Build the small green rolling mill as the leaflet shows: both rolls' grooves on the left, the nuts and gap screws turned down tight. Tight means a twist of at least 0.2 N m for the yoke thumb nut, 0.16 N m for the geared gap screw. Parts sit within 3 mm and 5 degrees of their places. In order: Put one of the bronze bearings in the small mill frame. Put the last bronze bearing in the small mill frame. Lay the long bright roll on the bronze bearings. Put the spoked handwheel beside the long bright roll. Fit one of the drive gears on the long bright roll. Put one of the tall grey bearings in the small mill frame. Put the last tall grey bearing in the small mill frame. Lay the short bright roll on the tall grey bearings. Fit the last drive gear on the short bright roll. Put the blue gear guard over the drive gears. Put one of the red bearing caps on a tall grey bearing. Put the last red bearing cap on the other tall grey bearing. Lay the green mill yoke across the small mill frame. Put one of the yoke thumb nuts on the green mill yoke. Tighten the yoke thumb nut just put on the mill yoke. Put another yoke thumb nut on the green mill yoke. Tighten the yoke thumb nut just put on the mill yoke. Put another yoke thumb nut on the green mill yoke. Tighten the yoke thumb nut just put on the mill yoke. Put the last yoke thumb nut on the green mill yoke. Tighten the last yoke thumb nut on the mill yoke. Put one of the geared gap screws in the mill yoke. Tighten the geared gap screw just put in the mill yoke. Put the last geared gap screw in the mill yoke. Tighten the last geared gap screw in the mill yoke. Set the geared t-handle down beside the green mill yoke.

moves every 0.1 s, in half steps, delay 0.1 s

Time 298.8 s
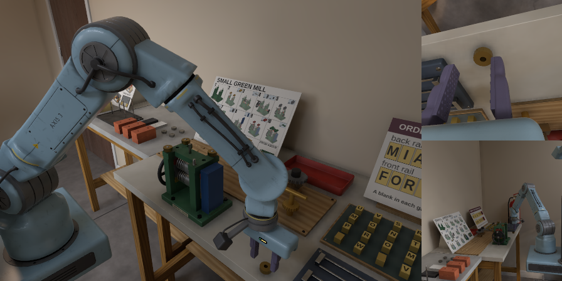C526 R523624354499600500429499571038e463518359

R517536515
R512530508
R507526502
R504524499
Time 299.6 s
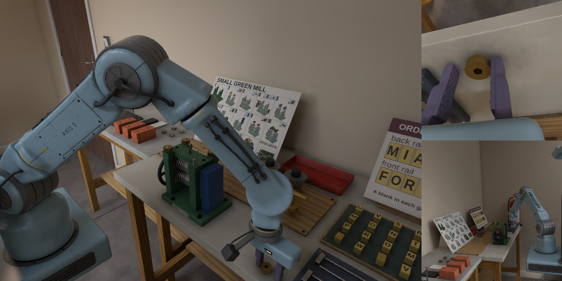C526 R526634356499600500429499571038e469524360

hold
hold
hold
hold
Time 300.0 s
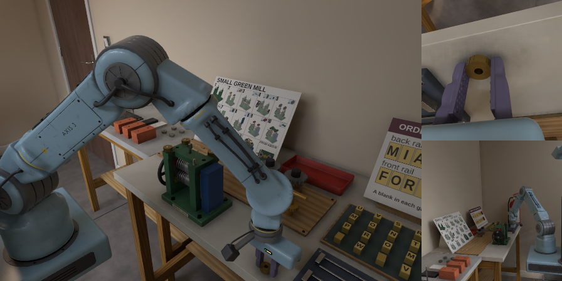C526 R526634356499600500429499571025e469524360

hold
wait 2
R499466498
R497432503500496500500
R486410514500474500500
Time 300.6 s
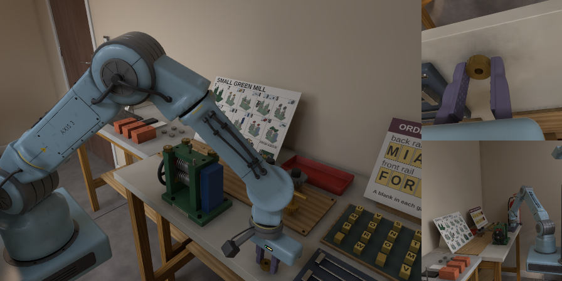C526 R526626356499600500429500570025e465520360

R474406528501452502500
R468400533500442500500
R468402533500442500500
R468404536500442500500
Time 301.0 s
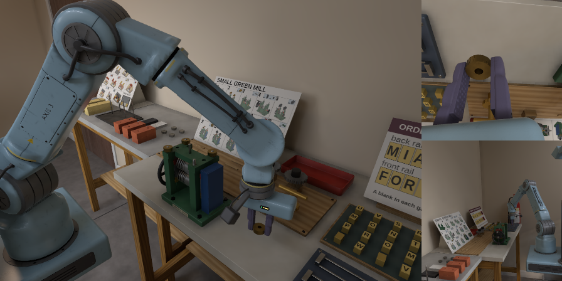C526 R520605363499600500407500536025e452508362

R464414539501442502500
R458428547501442502500
R451444554500442500500
R440466566500442500500
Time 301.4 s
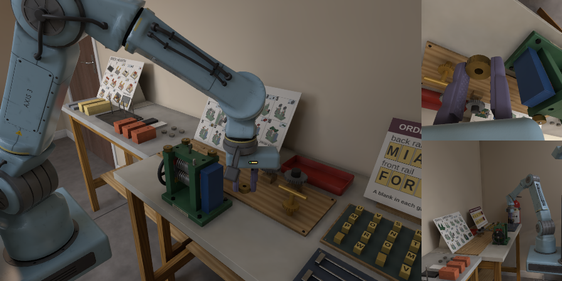C526 R511588373499600500400499492025e439499365

R435484575500440500500e450474517
R432496578500442500500
R426500577501444502500
R424502581501444502500
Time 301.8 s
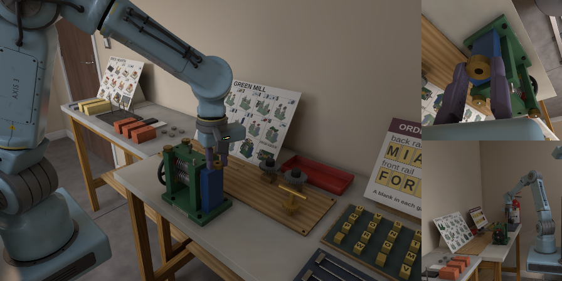C526 R496586390500600500413499450025e428493370

R429502575501446502500
R458500544500468500500
R486500514500490500500
hold
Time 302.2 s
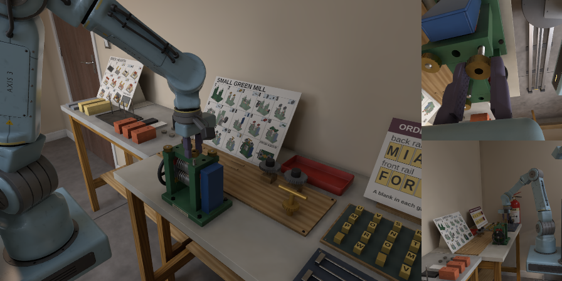C526 R486586400499600500430499429025e422491374

R502500499
R502500499
R500504500
R500508500
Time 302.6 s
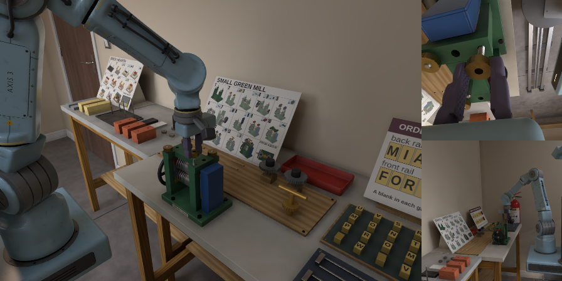C526 R486587400499600500429499429025e423491374

R500510500
R500510500
R500510500
R500510500
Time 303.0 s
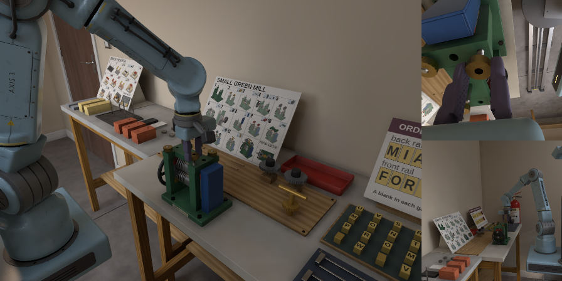C526 R486589400499600500429499429025e424492373

R500510500
R500510500
R500510500
R500508500
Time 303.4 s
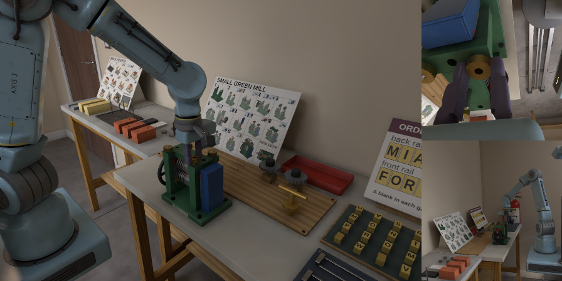C526 R486591401499600500429499429025e426492373

hold
R500500500
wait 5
R497500503501544502500
R495500507501588502500
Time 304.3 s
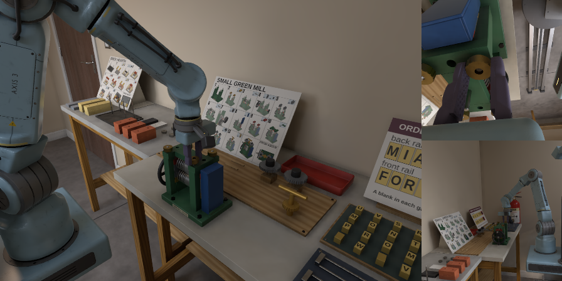C526 R486591401499600500421499439025e425492374

R495500509498602501500
R498500510498602501500
R498500510498602501500
R499500508498602501500
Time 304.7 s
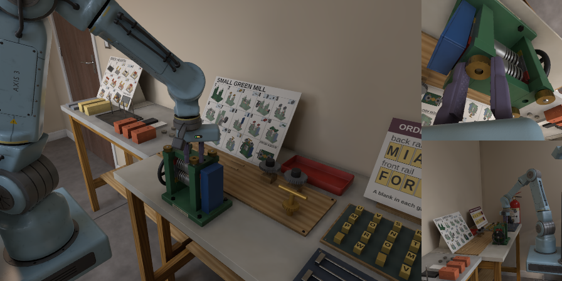C526 R485591403499600500400499503025e424492377

R501500507498602501500
R502500506500602503500
R502500506500602503500
R504500505500604503500
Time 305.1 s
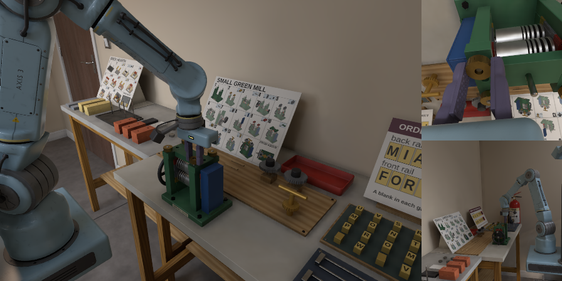C526 R487592405499600500437499578025e425492381

R504500502500604503500
R504500502500604503500
R504500499500604503500
R504500499500606503500
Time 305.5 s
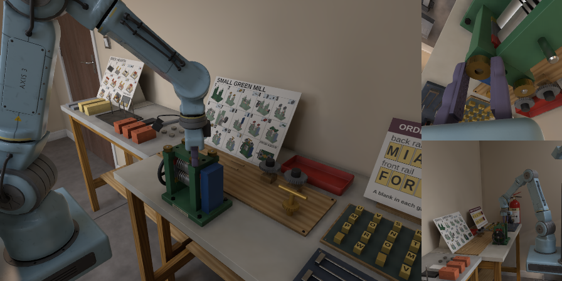C526 R489592405499600501511500599025e426492384

R503500497500608503500
R502500496500608503500e504502505
R501500494500608503500
R499500493500608503500
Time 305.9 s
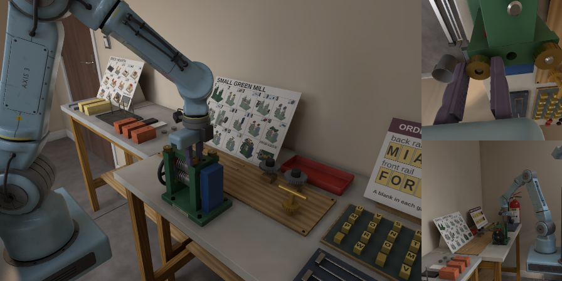C526 R491592404500600500580500560025e426493386

R499500493500608503500
R497500493501608502500
R495500494501608502500
R492500493501608502500
